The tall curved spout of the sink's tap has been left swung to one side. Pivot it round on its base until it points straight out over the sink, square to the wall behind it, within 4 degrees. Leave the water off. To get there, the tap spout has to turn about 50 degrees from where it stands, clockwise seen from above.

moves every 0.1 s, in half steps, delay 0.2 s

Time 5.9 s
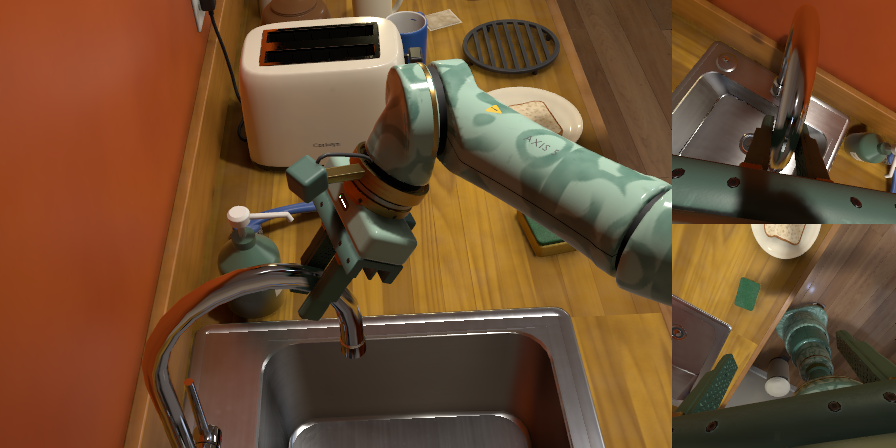C545 R591624470500600499570501571110e655566503 L484644364445582484471500596023e568599325

L500496466499522501500
L499496473500516500500
L499496482500510500500
L497496489500506500500
hold
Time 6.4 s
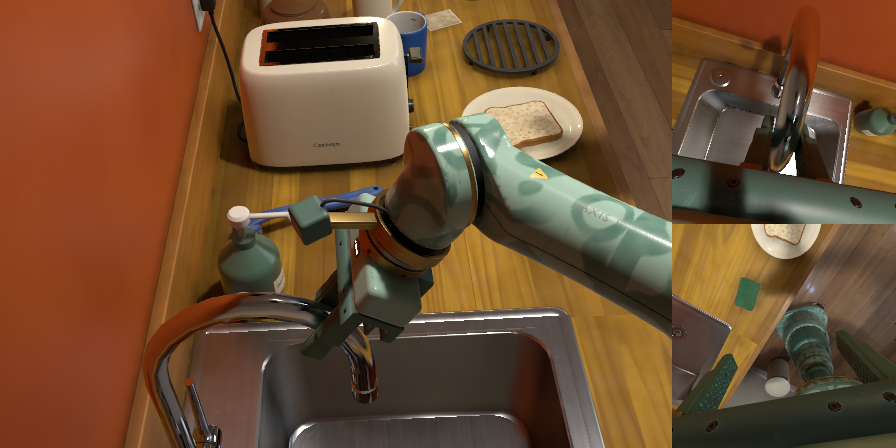C545 R591624470500600499570501571110e655566503 L486644355443582498497500600023e577601316

hold
L497496497
hold
L497496497500498500519
hold
hold
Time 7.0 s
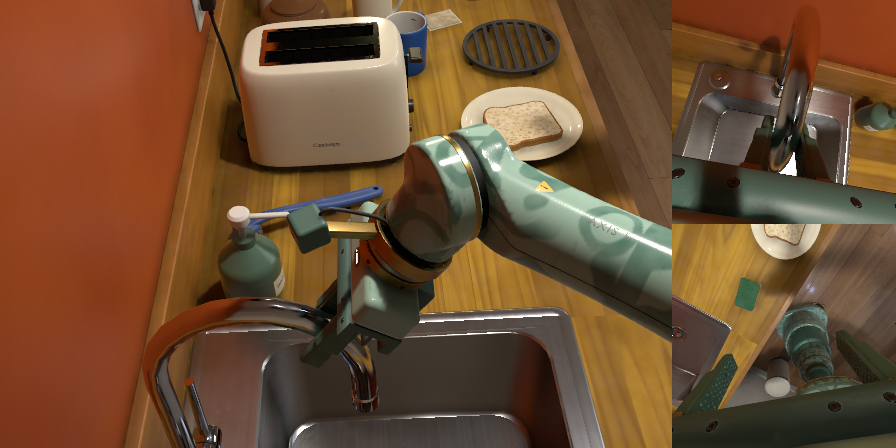C545 R591624470500600499570500571110e655566503 L486644353443582500500500600023e578602315

hold
L503496500500500500530e503506500
L514482500e509512494
L525464500500500500528e514510489
L540442500e518504485
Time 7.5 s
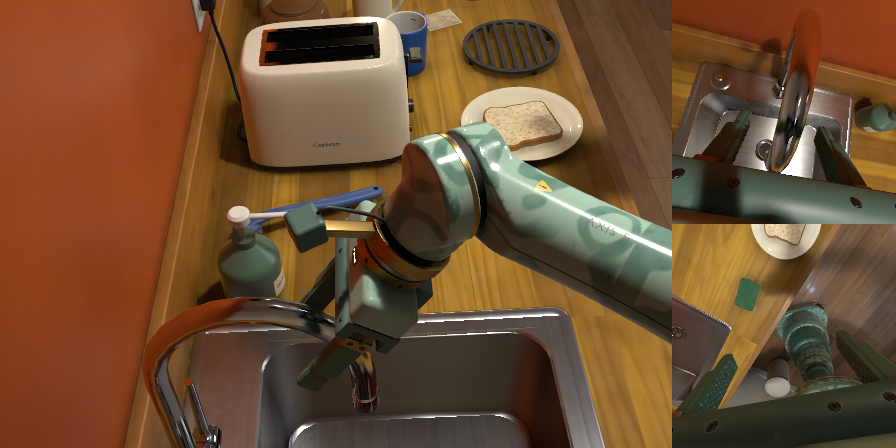C545 R590625470500600499570500571110e655566503 L486643353443582500500500600072e578602315

L554426500500500500511
L561416499
L559416498
L550432499
L535450502
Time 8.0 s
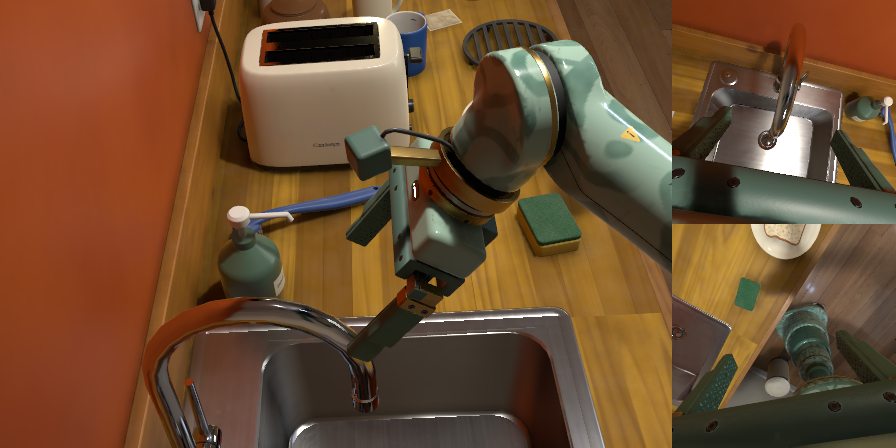C545 R591624470500600499570500571110e655566503 L499625353442581500500500600110e583603311

L518474502
L506490500
hold
hold
hold
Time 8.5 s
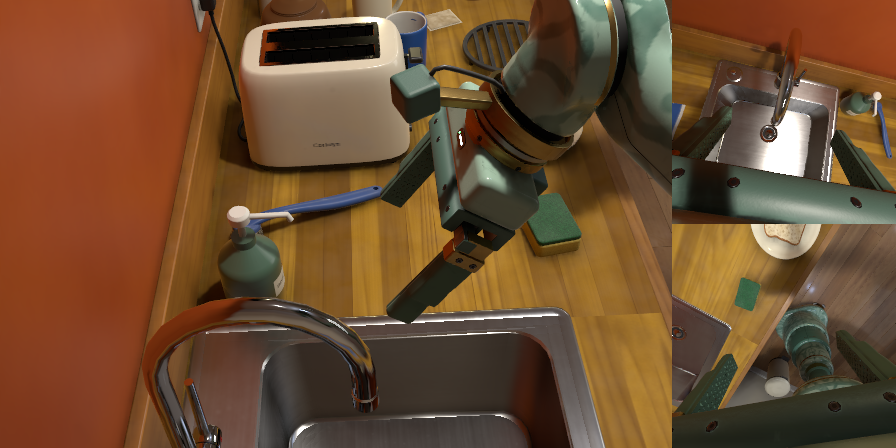C545 R590625470500600499570500571110e655566503 L505616353442582500500500600110e585603310

hold
hold
hold
hold
hold
